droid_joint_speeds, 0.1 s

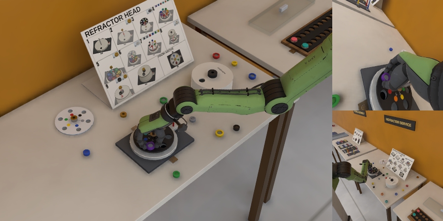R joints 29 10 70 -63 13, 648 -261 53, 0 -1 -100, 97 -26 1, 21, tips 15 28 124, 24 65 125, 7 64 125, -10 43 56. Torso joints 827. Base. Camera 825 822 1286, -15 -70 -70, -98 20 1

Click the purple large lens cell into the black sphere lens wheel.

[0.00, 0.00, 0.00, 0.00, 0.00, 0.93, 0.000, 0.000, 0.000, 0.000, 0.000, 0.000, 0.000, 0.000, 0.000, 0.000, 0.000, 0.000, 0.000, 0.000, 0.000, 0.00]
